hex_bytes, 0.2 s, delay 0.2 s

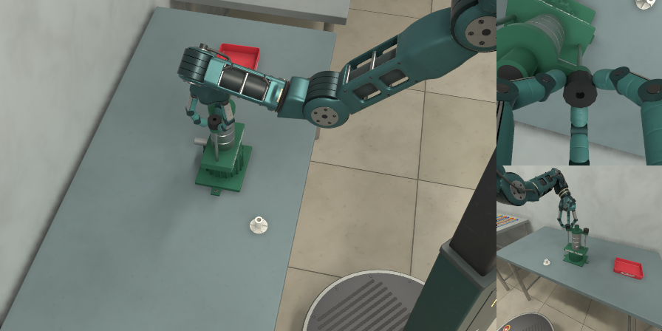R -78 1110 985, 0 100 0, -32 0 -95, 31, tips 0 -24 153, 21 12 152, -20 12 152. Base. Camera 1363, 0 79 61, 100 0 0

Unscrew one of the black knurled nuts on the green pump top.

80A8078027FF7F62CAEDB8008267EE7D47E87E382C7DC7E3800800800
